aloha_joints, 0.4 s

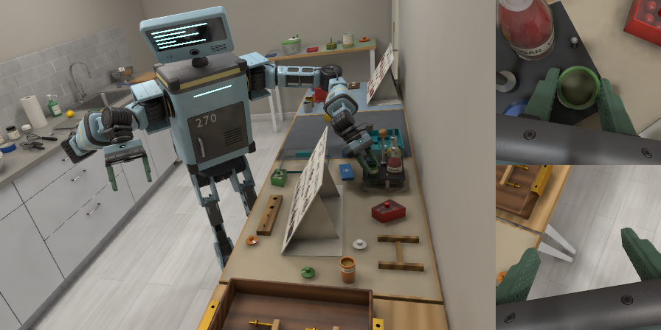R joints 83 70 -50 109 -117 86 43, 518 -437 1198, 63 -13 -77, -19 -98 1, 90. L joints 87 58 -97 92 -134 50 63, 593 397 951, 62 12 -77, 17 -99 -1, 41. Torso joints 508. Base. Camera 1569 -469 1682, -83 32 -45, 43 88 -17
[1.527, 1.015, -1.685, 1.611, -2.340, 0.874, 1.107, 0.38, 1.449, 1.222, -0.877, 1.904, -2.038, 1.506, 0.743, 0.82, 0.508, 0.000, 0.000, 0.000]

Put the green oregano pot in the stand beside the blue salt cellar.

[1.507, 1.005, -1.685, 1.597, -2.358, 0.861, 1.119, 0.32, 1.449, 1.223, -0.877, 1.904, -2.038, 1.506, 0.744, 0.82, 0.508, 0.000, 0.000, 0.000]
